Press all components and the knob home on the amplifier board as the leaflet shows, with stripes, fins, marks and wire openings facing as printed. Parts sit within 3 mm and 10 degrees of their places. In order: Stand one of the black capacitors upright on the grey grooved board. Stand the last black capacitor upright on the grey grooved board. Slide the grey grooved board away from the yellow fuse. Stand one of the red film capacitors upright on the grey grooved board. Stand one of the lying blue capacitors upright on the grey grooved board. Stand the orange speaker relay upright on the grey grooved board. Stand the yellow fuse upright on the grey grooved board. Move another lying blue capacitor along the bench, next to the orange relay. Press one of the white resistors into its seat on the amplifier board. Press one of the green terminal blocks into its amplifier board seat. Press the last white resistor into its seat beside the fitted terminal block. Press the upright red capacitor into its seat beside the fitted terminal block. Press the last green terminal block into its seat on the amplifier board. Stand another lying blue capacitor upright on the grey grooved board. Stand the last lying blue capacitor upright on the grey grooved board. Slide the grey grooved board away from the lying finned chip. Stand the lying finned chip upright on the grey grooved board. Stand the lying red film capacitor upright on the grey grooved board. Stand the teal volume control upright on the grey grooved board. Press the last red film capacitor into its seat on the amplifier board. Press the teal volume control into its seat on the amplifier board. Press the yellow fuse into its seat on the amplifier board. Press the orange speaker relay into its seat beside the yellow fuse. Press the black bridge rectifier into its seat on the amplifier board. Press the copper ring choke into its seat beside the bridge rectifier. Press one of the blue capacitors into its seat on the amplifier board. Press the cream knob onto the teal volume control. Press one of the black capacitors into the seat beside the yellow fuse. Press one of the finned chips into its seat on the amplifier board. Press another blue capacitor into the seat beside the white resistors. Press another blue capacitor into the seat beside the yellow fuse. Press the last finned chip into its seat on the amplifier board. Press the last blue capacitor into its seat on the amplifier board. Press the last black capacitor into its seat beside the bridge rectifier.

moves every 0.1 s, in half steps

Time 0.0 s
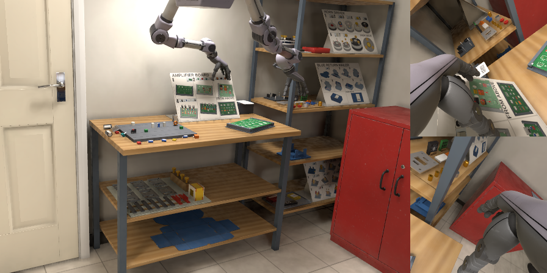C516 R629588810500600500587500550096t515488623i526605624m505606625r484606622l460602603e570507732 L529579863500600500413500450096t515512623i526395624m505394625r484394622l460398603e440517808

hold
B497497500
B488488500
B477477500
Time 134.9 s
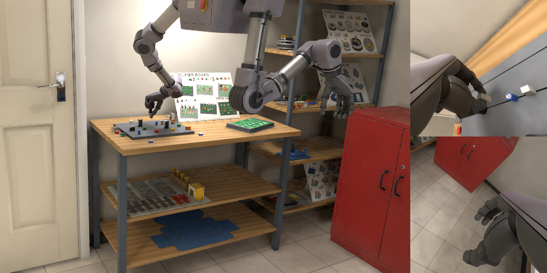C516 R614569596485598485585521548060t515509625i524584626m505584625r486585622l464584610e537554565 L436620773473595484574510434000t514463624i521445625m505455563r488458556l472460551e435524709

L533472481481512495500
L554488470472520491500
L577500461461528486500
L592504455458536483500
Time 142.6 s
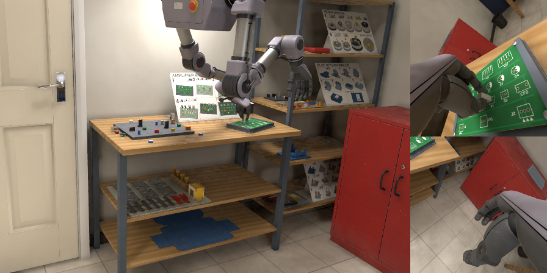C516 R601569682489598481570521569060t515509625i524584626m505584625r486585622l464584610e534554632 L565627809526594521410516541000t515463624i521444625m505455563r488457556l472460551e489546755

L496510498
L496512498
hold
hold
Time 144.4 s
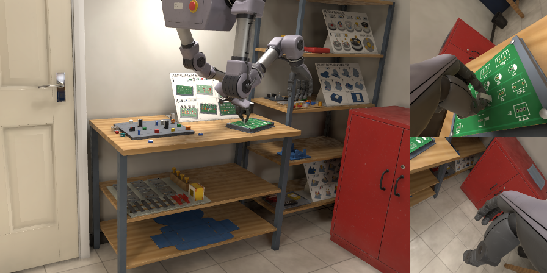C516 R601569682489598481570521569060t515509625i524584626m505584625r486585622l464584610e534554632 L565628809526594521410516541000t514462623i521444625m505455563r488457556l472460551e490545756

Lt499500500i500499500
Lt499500500
Lt500500499
Lt500501500i500500499
Lt500503500i500498500
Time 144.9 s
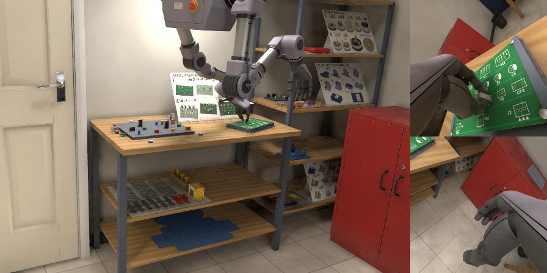C516 R601569682489598481570521569060t515509625i524584626m505584625r486585622l464584610e534554632 L565628809526594521410516541001t513464624i521442625m505455563r488457556l472460551e490545756

hold
Li500498500
Lt501501500m500501504r500501504l500501503
Lt501502500i500499500m500502507r500502506l500501504
Li500499500m500502507r500502508l500501504
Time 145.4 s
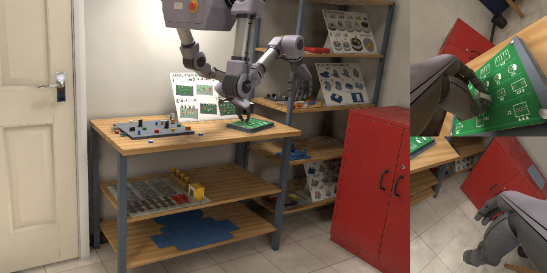C516 R601569682489598481570521569060t515509625i524584626m505584625r486585622l464584610e534554632 L565628809526594521410516541004t514467624i522440625m505457568r489459560l473461554e490545756

Lt501502501m500500506l500501505
Lm500499504r500500504l500501504
Lm500499503r500500502l500501503
L502500499l500500502
Ll500500501
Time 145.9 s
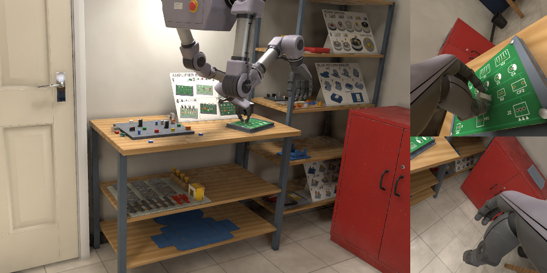C516 R601569682489598481570521569060t515509625i524584626m505584625r486585622l464584610e534554632 L565628809526594521410516541006t515469625i522439625m505456574r489460565l473462559e490545756

hold
hold
L500492500t500502500i500497501
L500482500
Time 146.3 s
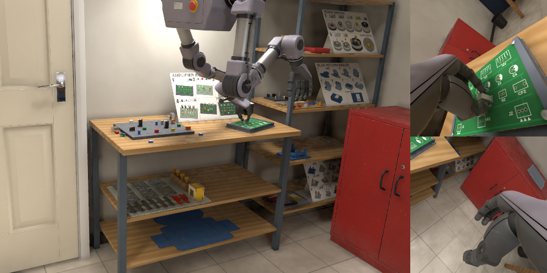C516 R601569682489598481570521569060t515509625i524584626m505584625r486585622l464584610e534554632 L565627809526594521410516541008t515470625i522437626m505456574r489460566l473462559e490545756

L499472498
L500462500i500499500
L500458500
L498456501
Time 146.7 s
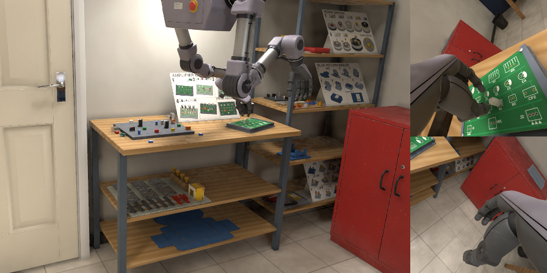C516 R601569682489598481570521569060t515509625i524584626m505584625r486585622l464584610e534554632 L565619809526594521410516541010t515471625i522436626m505456574r489460566l473462559e487548752

L481456500499500503500
L461460500
L433484498499502505500
L411512495497502507500
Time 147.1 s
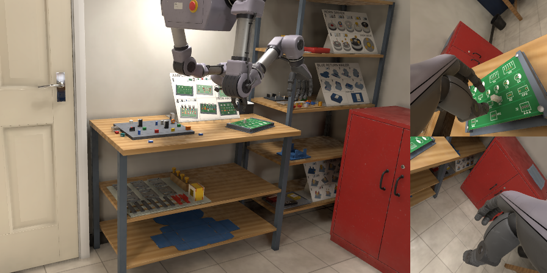C516 R601569682489598482570521569060t515509625i524584626m505584625r486585622l464584610e534554632 L555614808523595520410513542010t515471625i522436626m505456574r489460566l473462559e479551749

L386530489496504509500
L369534483496504512500
L360532476496508512500
L357526471494510513500
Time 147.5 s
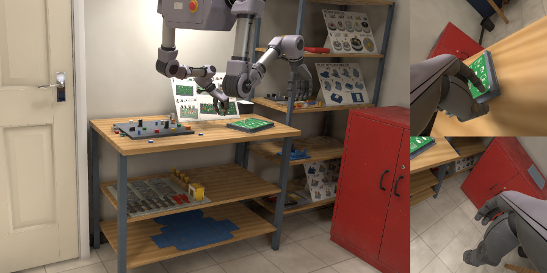C516 R601569682489598482570521569060t515509625i524584626m505584625r486585622l464584610e534554632 L528620803516597516411507545010t515471625i522436626m505456574r489460566l473462559e458553746

L359518463494512513500
L361510455492514514500
L366502447490518515500
L367494442489520513500
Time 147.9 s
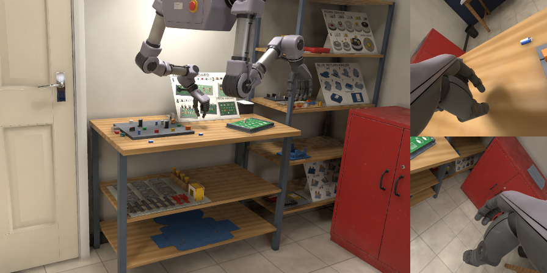C516 R601569682489598482570521569060t515509625i524584626m505584625r486585622l464584610e534554632 L499621793508599510416501554010t515471625i522436626m505456574r489460566l473462559e434548744

L383488440489520513500
L397486440488520512500
L424490450489518509500
L444498461491514508500
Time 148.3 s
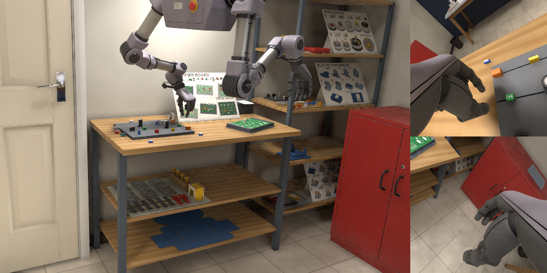C516 R601569682489598482570521569060t515509625i524584626m505584625r486585622l464584610e534554632 L479619781501600502424500565010t515471625i522436626m505456574r489460566l473462559e415539743

L470508476493508504500
L487514489
hold
L500504500
